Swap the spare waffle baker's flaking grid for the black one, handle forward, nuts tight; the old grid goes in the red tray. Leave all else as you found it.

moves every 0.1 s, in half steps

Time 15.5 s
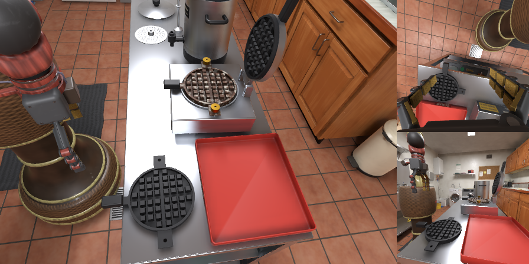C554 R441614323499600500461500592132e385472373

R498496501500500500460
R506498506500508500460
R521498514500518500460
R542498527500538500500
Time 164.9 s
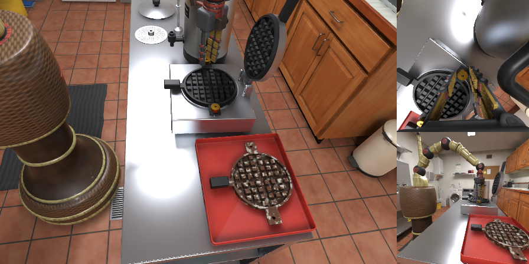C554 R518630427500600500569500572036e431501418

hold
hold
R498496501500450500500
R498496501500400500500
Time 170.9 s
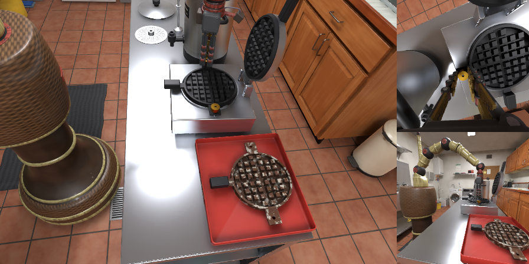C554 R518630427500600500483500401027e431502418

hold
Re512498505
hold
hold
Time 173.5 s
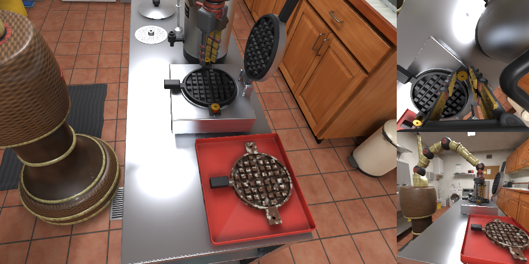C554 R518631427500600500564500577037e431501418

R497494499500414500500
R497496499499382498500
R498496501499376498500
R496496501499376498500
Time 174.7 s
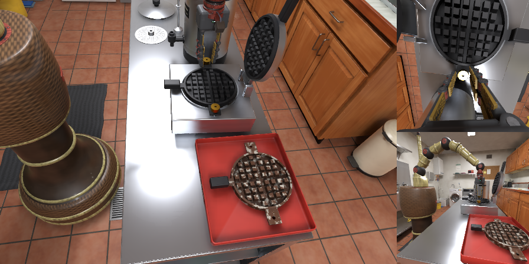C554 R518631427500600500407500464036e431501418

R496496501497378499481
R497496503499378498500
R498498501500382500500
R497496499500410500500
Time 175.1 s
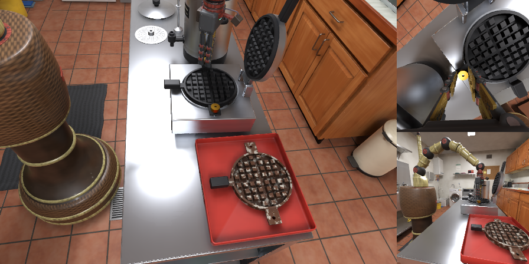C554 R518631427500600500466500406027e431501418

R498496501500452500500
R498496501500522500500
R498496501500584500500
R496496501500616500500
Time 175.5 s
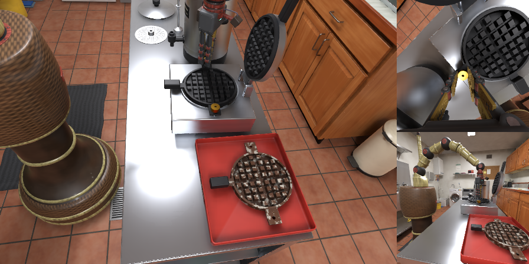C554 R518631427500600500442500418026e431501418

R496496501500622500500
R496496501500620500500
R496496501500620500500
R496496501502622499500
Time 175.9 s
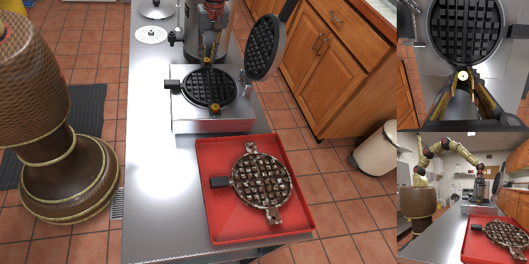C554 R518631427500600500400500492026e431501418

R496496501503622501500
R496496501503622501500
R496496501501622502500
R496496501500622500500
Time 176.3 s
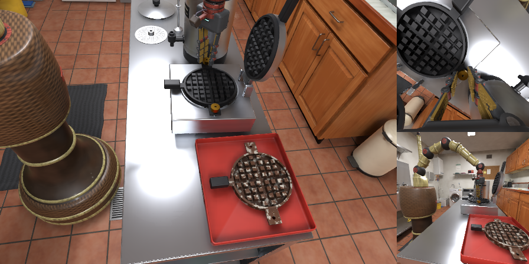C554 R518631427500600500430500571027e431501418

R499496503500620500500
R499496503502612499500
R499496503502598499500
R499496503502566499500
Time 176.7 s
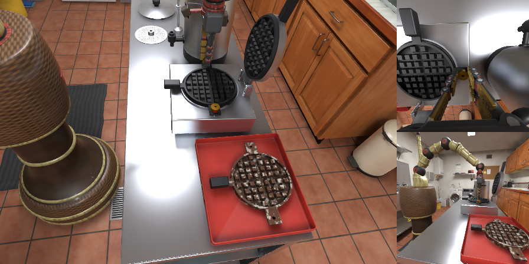C554 R518631427500600500496500600027e431501418

R499496503500536500500
R499496503500522500500
R499496503500520500500
R499496503502520499500
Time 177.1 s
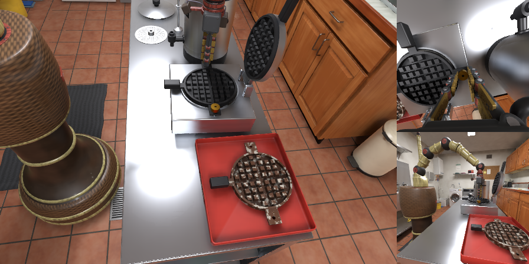C554 R518631427500600499512501599026e431501418

R499496503502518499500
R499496503502512499500
hold
hold
R497496503500502500513
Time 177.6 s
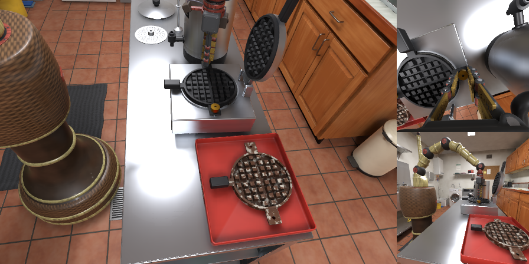C554 R518631427500600500518500598026e431501418

hold
hold
hold
hold
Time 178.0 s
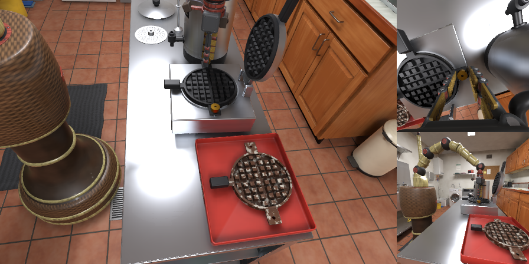C554 R518631427500600500519500598039e431501418

R497496499
R497494499
R497484499
R498472501
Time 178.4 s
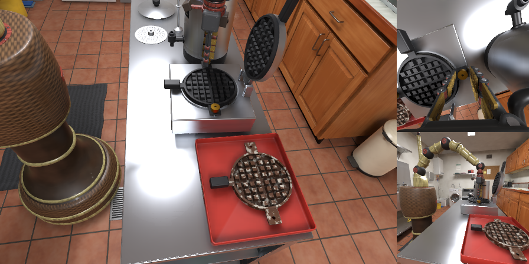C554 R518629427500600500519500598039e431501418

R498462501
R494456502500498500500
R490446501
R481436500499498498540
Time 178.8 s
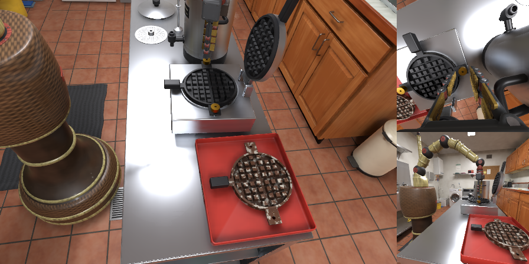C554 R517621427500600500518500598039e428496418

R459430496500500500540
R439428494500500500540
R435434493500498500540
R440446496500498500540
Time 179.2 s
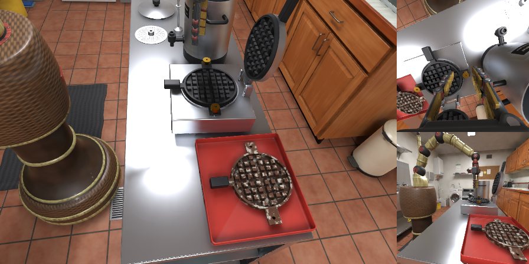C554 R507607426501600500517500599051e416484417

R455462497501500502540
R470474499499500503540
R487486498499500503532
Re509496501
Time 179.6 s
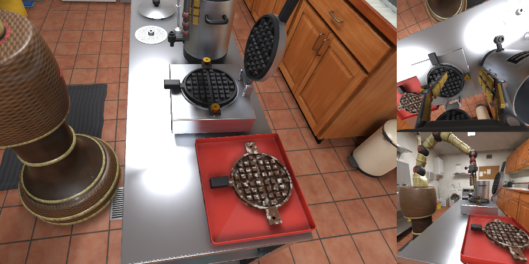C554 R501602425500600500517500599090e410479416

hold
R496498499
hold
hold
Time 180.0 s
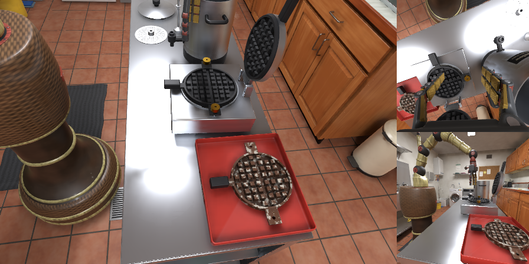C554 R500602425500600500517500599100e410478416

hold
hold
hold
hold
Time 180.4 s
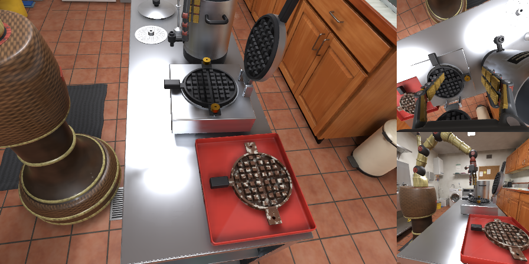C554 R500602425500600500517500599100e410478416

hold
hold
hold
hold
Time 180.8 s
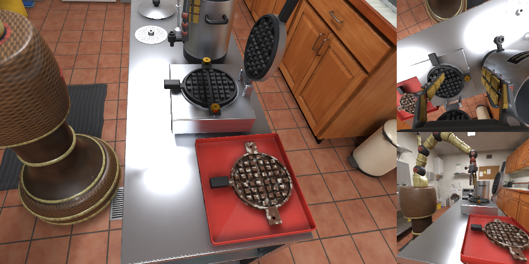C554 R500602425500600500517500599100e410478416

done
